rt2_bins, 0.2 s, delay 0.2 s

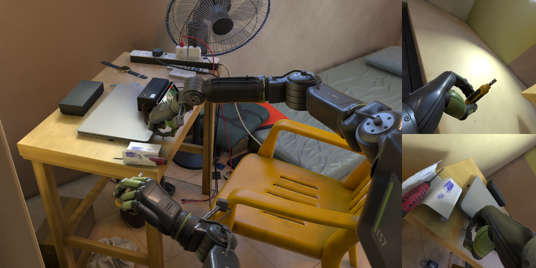R 508 -644 4, -4 -23 -97, 96 -27 2, 0, tips 17 37 106, 19 50 107, 6 44 66, -10 41 60, -22 41 54. L 564 -212 144, 82 -42 -38, -34 17 -93, 16, tips 15 -26 124, 24 -57 125, 8 -55 125, -10 -43 56, -22 -41 51. Camera 425 415 721, -3 -83 -56, -100 2 2

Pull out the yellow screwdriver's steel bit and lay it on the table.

0 128 128 130 128 128 128 253 128 125 129 128 131 129 128 128 128 128 128 128 128 128 128 128 128 128 128 128 128 253 128 128 128 128 128 128 128 128 128 128 128 128 128 128 128
